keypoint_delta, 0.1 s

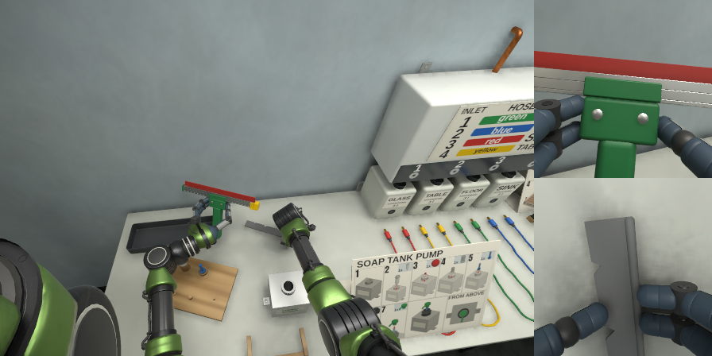R 90 880 506, 0 100 0, -34 0 -94, 21, tips 0 -19 129, 12 18 131, -12 19 131. L -161 677 505, 28 2 96, 96 -2 -28, 53, tips 0 33 144, 12 -38 146, -12 -38 147. Base. Camera 1689, 0 73 68, 100 0 0

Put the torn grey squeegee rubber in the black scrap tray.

R506461499496500485506500513t500505497i500496498m500495498 L517497524469547507495550489t500467488i500527494m500528493 B500500500
